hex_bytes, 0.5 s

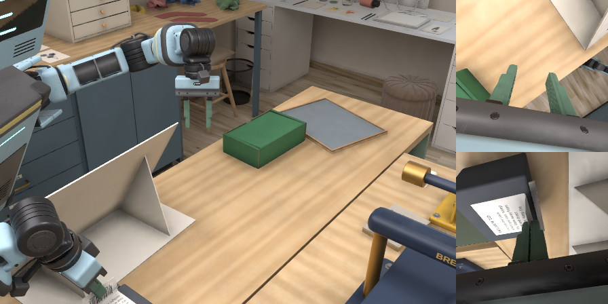R -238 697 671, 27 93 26, -77 4 64, 0. L -78 627 1187, -1 97 -25, -100 -1 0, 43. Base. Camera 808, 0 52 86, 100 0 0

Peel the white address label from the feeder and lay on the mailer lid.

72C79F5EE800800800FFF8008008008008008009CE800800800
